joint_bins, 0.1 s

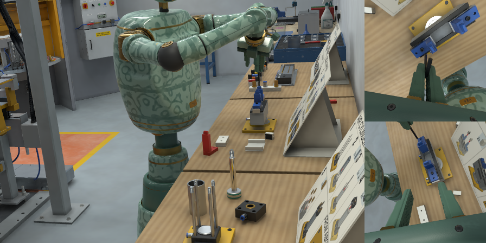R joints 91 37 -69 85 -97 112 101, 473 -111 280, -26 55 -79, 97 15 -21, 42. L joints 99 28 -83 107 139 -119 -93, 409 82 222, -4 -2 -100, -55 -84 4, 5. Torso joints 385. Base. Camera 1147 -1761 610, -49 82 -28, 87 49 -9

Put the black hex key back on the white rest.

128 128 128 129 128 128 129 97 137 128 126 125 135 137 153 0 128 128 128 128
